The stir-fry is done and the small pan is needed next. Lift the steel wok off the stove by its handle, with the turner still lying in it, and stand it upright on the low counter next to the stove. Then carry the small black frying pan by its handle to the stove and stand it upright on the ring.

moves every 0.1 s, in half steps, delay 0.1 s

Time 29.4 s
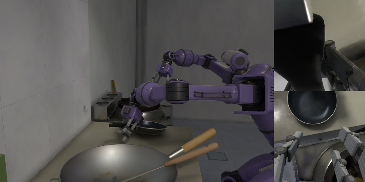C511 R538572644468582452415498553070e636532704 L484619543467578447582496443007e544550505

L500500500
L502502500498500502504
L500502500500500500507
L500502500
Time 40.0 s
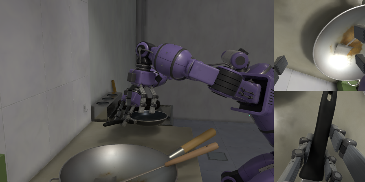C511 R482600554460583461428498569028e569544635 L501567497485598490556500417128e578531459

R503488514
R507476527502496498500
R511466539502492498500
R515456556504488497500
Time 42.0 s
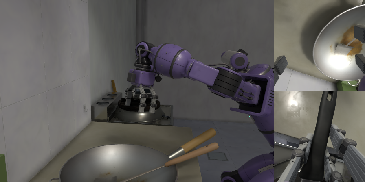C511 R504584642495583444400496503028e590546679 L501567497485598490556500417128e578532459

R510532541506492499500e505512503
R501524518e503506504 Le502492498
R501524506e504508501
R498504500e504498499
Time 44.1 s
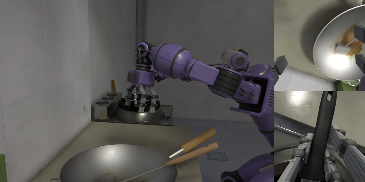C511 R505599648496584445400495500028e592553681 L501567497485598490556500417128e578531459

hold
hold
hold
hold
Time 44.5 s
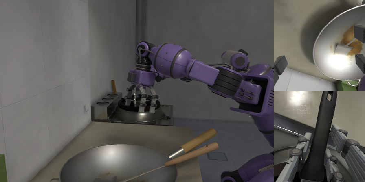C511 R505599647496583445400495500050e592553681 L501567497485598490556500417128e578531459

hold
hold
R500496502
R501488504
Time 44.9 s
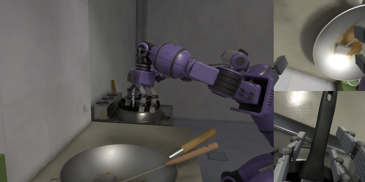C511 R505599647496583445400495499058e592553681 L501567497485598490556500417128e578531459

R500470508
R501450514
R511436514500500500512
R527426511
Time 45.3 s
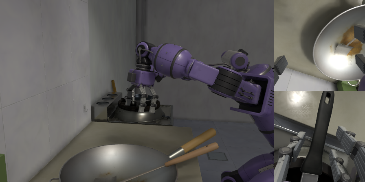C511 R506591650496583445400495500058e592548681 L501567497485598490556500417128e578531459

R547430501e539464533
R565444488e556470546
R572458482e560474548
R566466481e556480538
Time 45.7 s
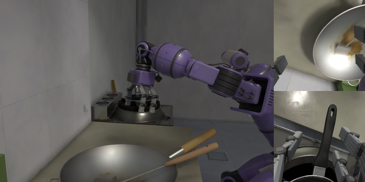C511 R517577649496584445400495500070e604542690 L501567497485598490556500417128e578531459

R550474484e542490527
R533486490
R517492495
hold
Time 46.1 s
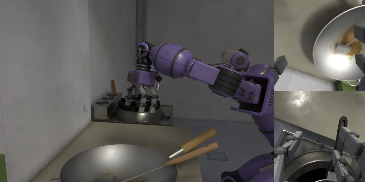C511 R527572646496584445400495500070e610540695 L501567497485598490556500417128e578531459

R502500500
hold
hold
hold
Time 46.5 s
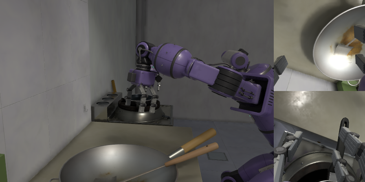C511 R527572646496583445400495500070e611540695 L501567497485598490556500417128e578531459

hold
hold
hold
hold
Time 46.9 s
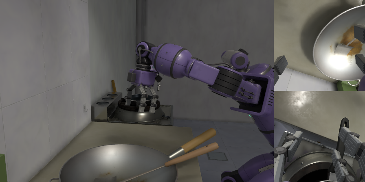C511 R527572646496583445400495500070e610540695 L501567497485598490556500417128e578531459

hold
hold
hold
hold
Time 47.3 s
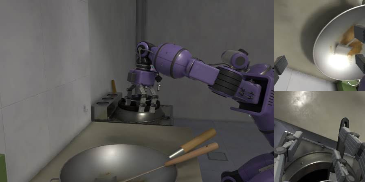C511 R527572646496583445400495500070e610540695 L501567497485598490556500417128e578531459

done
